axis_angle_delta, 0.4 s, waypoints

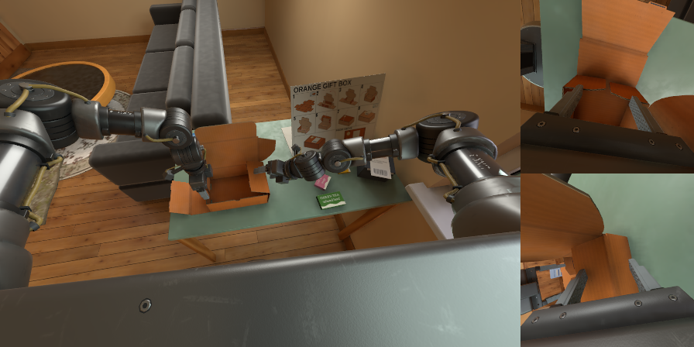R 498 -65 89, 37 62 -70, 5 -76 -64, 75. L 472 164 85, 1 0 -100, 100 7 1, 84. Base. Head -6 58. Camera 116 -8 707, 53 -5 -85, -10 -99 0

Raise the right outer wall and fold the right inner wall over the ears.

right position: 0.1 1.6 -2.4; rotation: -1.00 -0.04 0.00 8.0; gripper: 4.8
left position: 0.1 0.2 -0.9; rotation: 0.11 0.99 -0.02 0.7; gripper: 8.4
base: 0.0 0.0 0.0
